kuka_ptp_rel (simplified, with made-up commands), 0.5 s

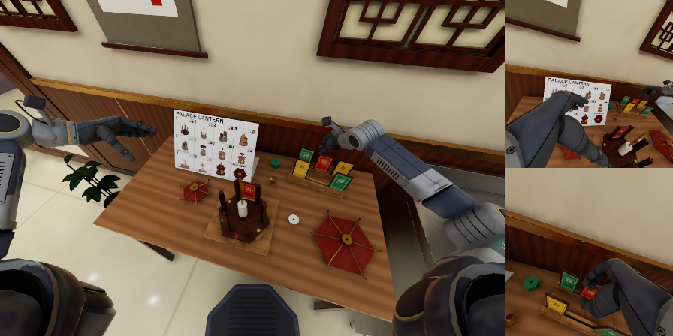R joints 54 70 -84 80 49 -57 61, 633 -285 225, 13 28 -95, 91 -42 0, 18, tips 15 30 124, 24 64 125, 6 63 125, -10 40 66, -22 39 59. L joints 76 67 -58 80 111 -81 8, 489 323 389, -11 -78 -62, -99 14 0, 96, tips 15 12 123, 21 -106 124, 4 -106 125, -13 -107 122, -28 -104 102. Torso joints 642. Base. Camera 110 1 738, 64 0 -77, 1 -100 0

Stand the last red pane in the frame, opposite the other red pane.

R: PTP_REL {A1 -0.77, A2 -1.93, A3 0.77, A4 -13.71, A5 5.63, A6 7.49, A7 -12.10}
R: GRIP(18.3)
L: PTP_REL {A1 0.07, A2 -0.06, A3 -0.01, A4 0.06, A5 -0.01, A6 -0.01, A7 -0.03}
